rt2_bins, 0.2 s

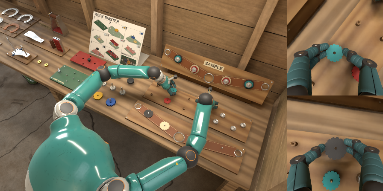R 787 -84 891, 51 21 -83, 51 -85 10, 46, tips 0 -32 145, 12 28 146, -12 34 147. L 703 116 893, 52 -20 -83, -53 -84 -13, 34, tips 0 26 145, 12 -23 146, -12 -27 147. Base. Camera 72 -467 1949, 34 50 -80, 80 -60 -3

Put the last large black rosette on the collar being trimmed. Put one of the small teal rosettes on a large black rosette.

0 122 112 137 127 130 119 194 128 129 128 128 126 128 128 127 127 119 125 136 128 128 128 192 128 130 128 128 126 128 128 127 128 128 128 128
